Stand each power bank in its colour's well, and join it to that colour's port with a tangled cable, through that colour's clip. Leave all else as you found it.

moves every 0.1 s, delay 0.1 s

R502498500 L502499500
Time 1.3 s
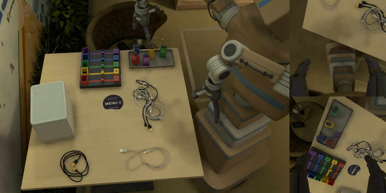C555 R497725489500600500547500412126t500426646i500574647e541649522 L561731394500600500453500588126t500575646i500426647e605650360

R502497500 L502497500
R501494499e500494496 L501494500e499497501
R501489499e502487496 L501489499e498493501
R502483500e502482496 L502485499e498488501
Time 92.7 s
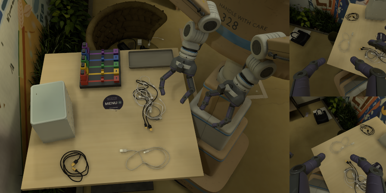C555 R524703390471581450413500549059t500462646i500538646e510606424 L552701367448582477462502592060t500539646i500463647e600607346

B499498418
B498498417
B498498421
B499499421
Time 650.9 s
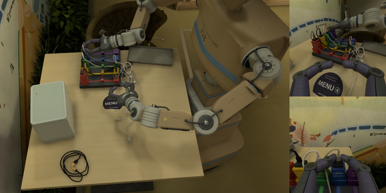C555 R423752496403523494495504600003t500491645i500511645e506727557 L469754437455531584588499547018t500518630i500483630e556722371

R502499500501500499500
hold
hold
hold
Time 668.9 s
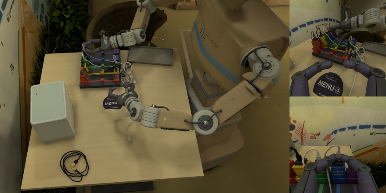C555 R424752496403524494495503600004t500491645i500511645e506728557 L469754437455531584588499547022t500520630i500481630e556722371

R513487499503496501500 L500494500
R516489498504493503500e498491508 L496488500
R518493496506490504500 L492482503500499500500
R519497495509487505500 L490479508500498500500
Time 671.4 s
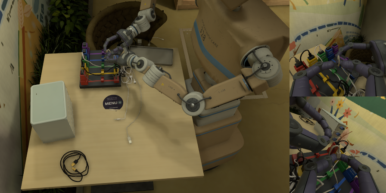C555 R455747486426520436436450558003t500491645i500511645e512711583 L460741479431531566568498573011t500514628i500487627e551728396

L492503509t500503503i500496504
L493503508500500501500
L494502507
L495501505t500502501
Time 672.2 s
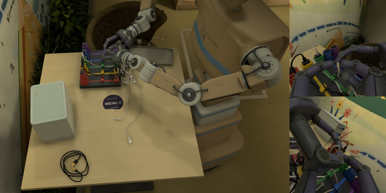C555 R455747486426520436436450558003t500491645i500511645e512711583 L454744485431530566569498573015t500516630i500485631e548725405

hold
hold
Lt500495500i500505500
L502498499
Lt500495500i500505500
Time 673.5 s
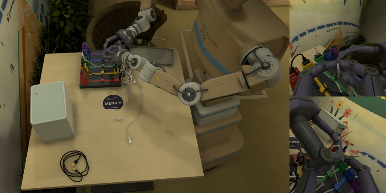C555 R455747486426520436436450558004t500491645i500511645e512711583 L453744485431530566568498573001t500509630i500492630e548725406

Lt500489493i500519488
Lt500492495i500514492
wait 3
Rt500532477i500454463
Rt500518490i500470483
Rt500500499i500494498
Rt500493501i500504501
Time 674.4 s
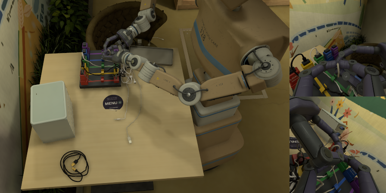C555 R455747486426520436436450558004t500491645i500511646e512711583 L453744485431530566568498573001t500509630i500492631e548725406

Rt500493501i500505501
Rt500494501i500505501
hold
Rt500497501i500501500
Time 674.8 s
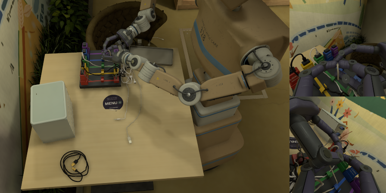C555 R455747486426520436436450558015t500484646i500516647e512711583 L454744485431530566568498573001t500509630i500492631e548725406

R502497499i500499500
R503495498t500499501
R503494497
R504493497
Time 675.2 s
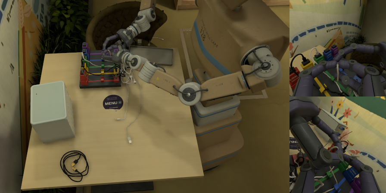C555 R455747485426520436436450558018t500482646i500517647e512711583 L454744485431530566568498573001t500509630i500492631e548725406

R504494498t500501500
hold
hold
hold
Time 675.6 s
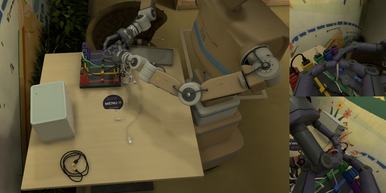C555 R455745485426520436436450558016t500483647i500516647e512711583 L453744485431530566568498573001t500509630i500492631e548725405

Rt500506500i500494500
hold
Rt500506500i500499500
Rt500506499i500500499
Rt500510496i500484494
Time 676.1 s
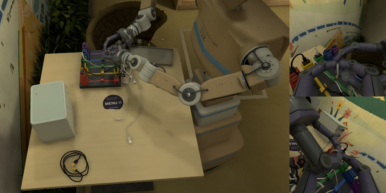C555 R455745485426520436436450558009t500488647i500514648e512711583 L454744485431530566568498573001t500509630i500492631e548725405

Rt500525485i500461477
Rt500536472i500446455
Rt500539468i500445448
Rt500538469
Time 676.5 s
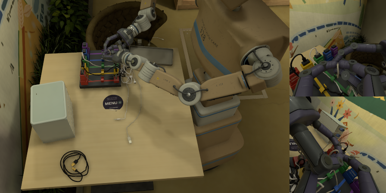C555 R455745485426520436436450558004t500492645i500513647e512711583 L454744485431530566569498573000t500509630i500492631e548725406

Rt500530475i500451453 Lt500485490i500514491
Lt500483489i500516489
Rt500495503i500495499 Lt500482487i500518487
Rt500511494i500471483 Lt500480485i500521484
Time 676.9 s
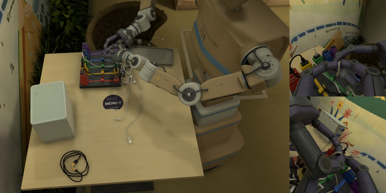C555 R455745484426521436436450558000t500499641i500508645e512711582 L454743486431530566569498572001t500513632i500495629e548725406

Rt500525482i500455462 Lt500478484i500523482
Rt500533473i500449448 Lt500477483i500524481
Rt500532474i500450450
Lt500477482
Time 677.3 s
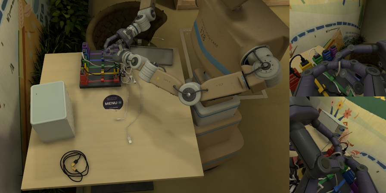C555 R455745484426521436435450558000t500499642i500507646e512711582 L454743486431530566569498572000t500513633i500496629e548725406

R501498500
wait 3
R502498500
hold
R502498500t500530476
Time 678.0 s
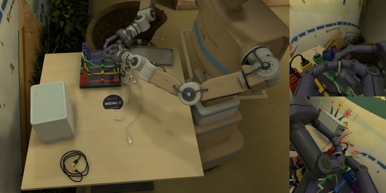C555 R454746484426521435435450558000t500499641i500507646e511711582 L454743486431530566569498573000t500512633i500496629e548725406

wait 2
Rt500527480i500453456
Rt500511493i500471480
Rt500490503i500500498
Rt500482505i500512501
Rt500483504
Rt500485503i500511501
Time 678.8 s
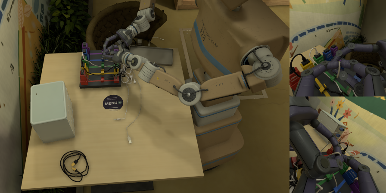C555 R454745484426520436436450558008t500488644i500513646e511711582 L454744485431530566569498573000t500511632i500495629e548725406

Rt500489502
Rt500490502i500501500
hold
Rt500492502
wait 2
R504499499t500493502
R506499501
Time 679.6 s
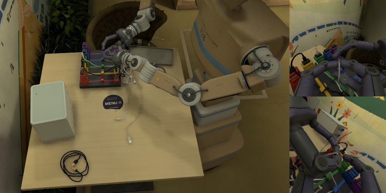C555 R454745485426520436436450558022t500480646i500519647e512711582 L454744485431530566568498573000t500511632i500495629e548725405

R506501504
R505505507
R503507508t500495501
R502507508
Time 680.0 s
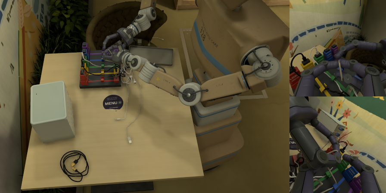C555 R455746487426520436436450558024t500478647i500519647e513711584 L454744485431530566568498573000t500511632i500495629e548725405

R502505506t500498501
hold
R501499500t500501500 Lt500481486i500521484
Lt500484489i500517489
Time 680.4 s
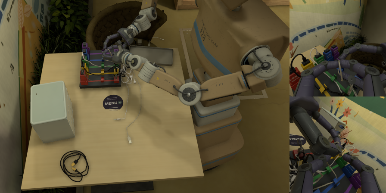C555 R455749489426520436436450558026t500476647i500519647e514711585 L453744485431530566568498573000t500511632i500495630e548725406

Rt500502499 Lt500487492i500512493
Rt500502499 Lt500487491
R501497499502499502500t500506498i500495498
R501495499505498503500t500516494i500480492
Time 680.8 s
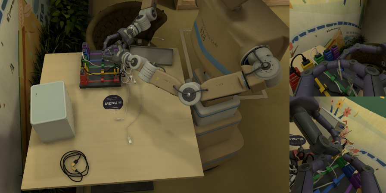C555 R455749489426520436436450558024t500478647i500519647e514711585 L453744485431530566568498573000t500511633i500495630e548725406

R501493499508496505500t500507498i500491497
R501492498510495506500t500509497i500486495
R501493497509495505500t500494503i500508504 Lt500485490i500516490
R501494496507496504500i500510505 Lt500487491i500514491
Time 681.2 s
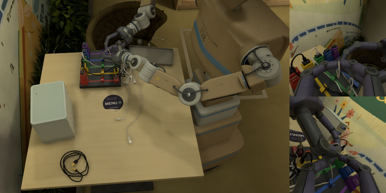C555 R455747489428523434437440548003t500489643i500508643e514708587 L454744485431530566568498573000t500511633i500495630e548725405

R500495495505498503500t500493503i500513505 Lt500485489i500517489
R499496495 Li500516489
Ri500501500 Lt500488491i500513492
R501498498i500498499
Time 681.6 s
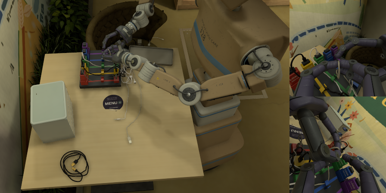C555 R455745488429525434438434542018t500484646i500518648e514707586 L454744485431530566568498573000t500510633i500495630e548725406

Ri500497499
hold
hold
Rt500505500i500494500
hold
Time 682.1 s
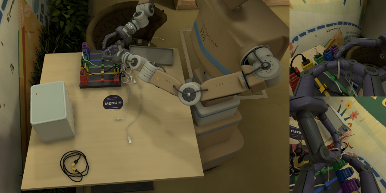C555 R454745487430525434437434542017t500483646i500517647e513707586 L453744485431530566568498573000t500511633i500495630e548725406

R501499501t500505500i500494500
Rt500501500i500494500
Rt500504498i500494497
Rt500509496i500488494
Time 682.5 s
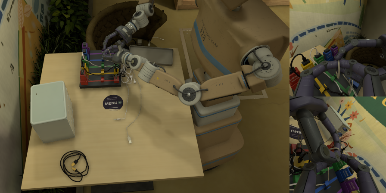C555 R454745487429525434438434542009t500486647i500512648e514707586 L453744485431530566568498573000t500511633i500495630e548725406

R502498499t500514494i500482491
Ri500482491
Rt500513494i500481491
hold
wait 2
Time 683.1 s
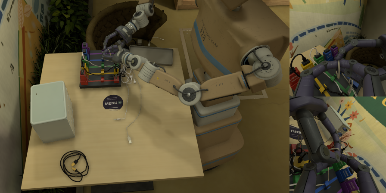C555 R454745487429525434438434542006t500488646i500511646e514707586 L454744485431530566568498573000t500511633i500495630e548725406

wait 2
Lt500489492i500511493
Lt500496495i500502497
Lt500504498i500492500
Lt500507499i500489501
Lt500507499i500488502
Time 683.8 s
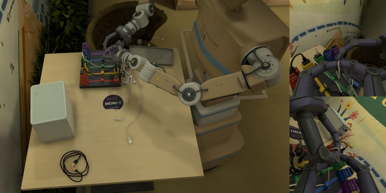C555 R455745487429525434437434542006t500489645i500511646e513707586 L453744485431530566568498573005t500513631i500491629e548725406

Li500493501
Lt500501499i500498500
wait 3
L503498498
L506497496
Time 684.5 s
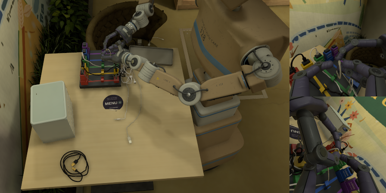C555 R455745487429525434437434542006t500489645i500511646e514707586 L453744485431530566568498573018t500518630i500483631e548725406

L510495492
L514493489
L515493487
L514493488
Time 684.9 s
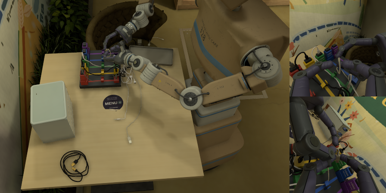C555 R455745487430525434437434542006t500489645i500511646e514707586 L457742482431530566568498573018t500518630i500483631e550727401

R501499500 L510494492
L505496496
hold
hold
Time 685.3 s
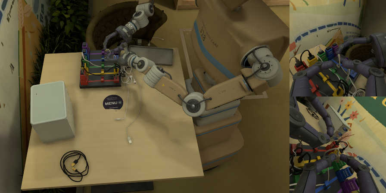C555 R455745487429525434438434542006t500489645i500511646e514707586 L461741478431530566568498573018t500518630i500483631e551730396

Rt500517492i500475487
Rt500529482i500459471
Rt500539470i500448451
Ri500448450
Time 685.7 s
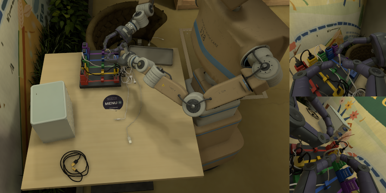C555 R454745487429525434438434542004t500490645i500511646e514707586 L460741478431530566568498573018t500518630i500483631e551730396

Rt500537472
hold
Rt500536473
hold
L502499499
L504499493
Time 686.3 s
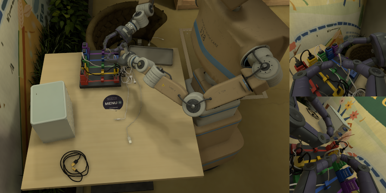C555 R454745487429525434437434542003t500491644i500511646e514707586 L460741478431530566568498573018t500518630i500483631e551729396

L506500485
R500498500499501500500 L509502474
R498498500497504499500 L511503465e511504472
R494499501494508498500 L512504460e514503468
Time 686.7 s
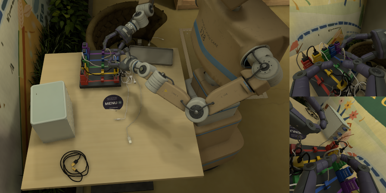C555 R454745488429524434438435543003t500491644i500511646e514707586 L463742470431530565568498573018t500518630i500483631e554731391

R491499502492510498500 L513505458e516503469
R489499503491512498500i500447449 L512506459500502500500
R488498503490514498500 L511507461500505500500
R488498503490514498500e492514481 L508510468500509500500
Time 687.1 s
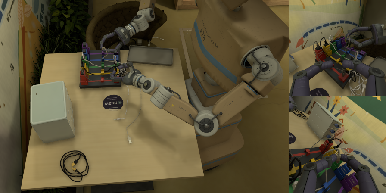C555 R449745489420519444444443560003t500491644i500511646e512711582 L467745452432530567570498572018t500518630i500483631e561733376

R487499503490515497500 L505513472499513500500
R488498503490514497500 L502514477499516500500
R488499503490515497500 L502514480499516500500
R487498503490515498500 L502509486500513500500
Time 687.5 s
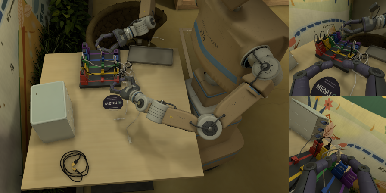C555 R443745491410515459457456579003t500491644i500511646e509717575 L469751441447531579583499556018t500518630i500483630e561728370

R488498503490514498500 L502505491500508500500
R488499503490514497500 L502501495500504500500
R488498503490514497500
R487498503490515497500
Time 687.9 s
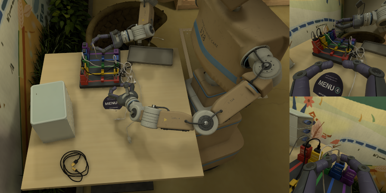C555 R436745493404515477473471592003t500491644i500511646e507724565 L469754437455530584588499547018t500518630i500483630e557722371

R487498502490515498500e495508470
R488498502490514498500
R488498502491513497500t500535474i500447448
R488499502492511498500
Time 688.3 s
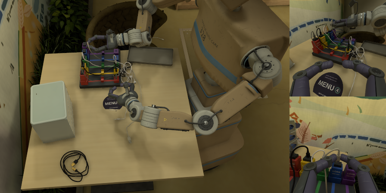C555 R430745495401516495493487599003t500491644i500511646e505728554 L469754437455531584588499547018t500518630i500483630e556722371

R490501501495508499500
R492503501497505499500t500537472i500448450
R494503500
R496503500
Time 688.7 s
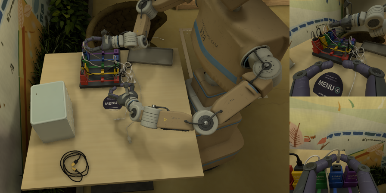C555 R425747496402518504503494600003t500491644i500511646e505730547 L469754437455531584588499547018t500518630i500483630e556722371

R498502500
hold
R501498499
hold
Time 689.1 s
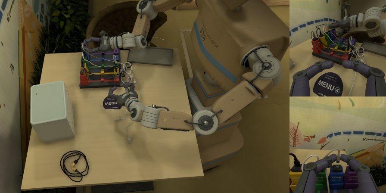C555 R424748496402518504503494600003t500491644i500511646e506731547 L469754437455531584588499547018t500518630i500483630e556722371

hold
R502501500
R502504500
R503506500
R503506501
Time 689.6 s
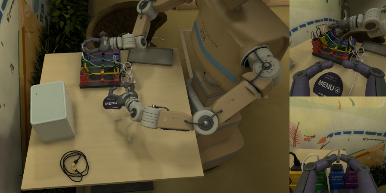C555 R423749496402518504503494600003t500491644i500511646e506732547 L469754437455531584588499547018t500518630i500483630e556722371

hold
hold
hold
R501498500
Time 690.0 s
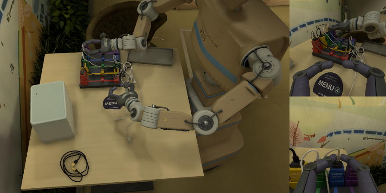C555 R424751496402518504503494600003t500491644i500511646e507733547 L469754437455531584588499547018t500518630i500483630e556722371

R501499500
R502500500
R502500500
R502501500
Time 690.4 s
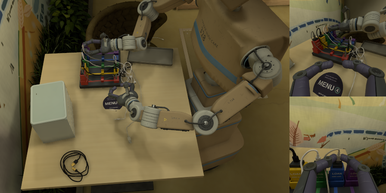C555 R424752496402518504503494600003t500491644i500511646e507733547 L469754437455531584588499547018t500518630i500483630e556722371

R502502500
R502502500
R501503500
Re499499499
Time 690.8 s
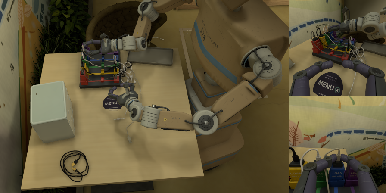C555 R424752496402517504503494600003t500491644i500511646e507733547 L469754437455531584588499547018t500518630i500483630e556722371

R502498500
hold
hold
hold
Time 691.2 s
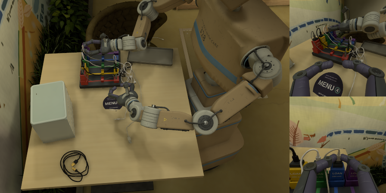C555 R424752496402518504503494600003t500491644i500511646e507732547 L469754437455531584588499547018t500518630i500483630e556722371

hold
hold
R502499500
R502501500
R502502500
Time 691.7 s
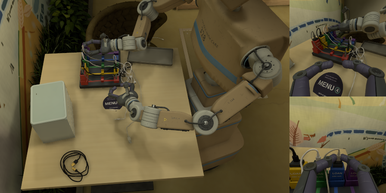C555 R424752496402518504503494600003t500491644i500511646e507732547 L469754437455531584588499547018t500518630i500483630e556722371

R502504500
R502505500
R502506500
R502507500
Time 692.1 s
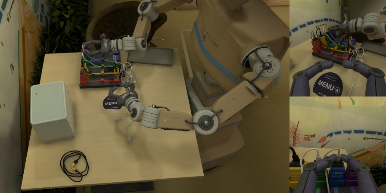C555 R424752496402517504503494600003t500491644i500511646e507733547 L469754437455531584588499547018t500518630i500483630e556722371

hold
hold
hold
R502506501
R502508501
